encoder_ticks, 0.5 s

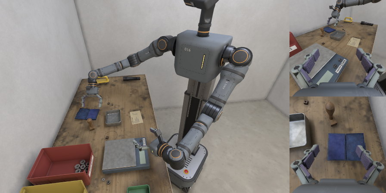R joints 9 57 63 94 -64 -72, 532 -531 61, 53 37 -76, 61 -79 4, 106. L joints 33 -5 55 74 -96 86, 539 -50 121, -17 -96 -20, -98 17 0, 106. Torso joints 825. Camera 935 306 766, -62 -52 -59, -63 78 -3
2145,2696,2762,3114,1319,1227,106,2419,1990,2670,2886,952,3025,106,825

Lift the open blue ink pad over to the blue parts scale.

2180,2662,2731,3074,1308,1217,87,2421,1990,2668,2886,952,3024,106,825
